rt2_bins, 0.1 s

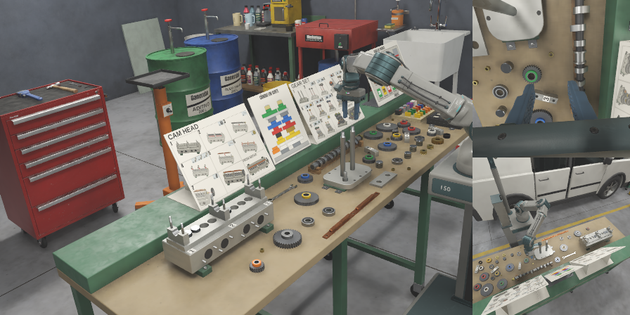R -26 -551 216, 0 0 -100, -2 -100 0, 42. Base. Camera 1688 460 906, -65 -65 -40, -68 73 -9

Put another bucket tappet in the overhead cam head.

0 128 128 128 128 128 128 157 118 128 128
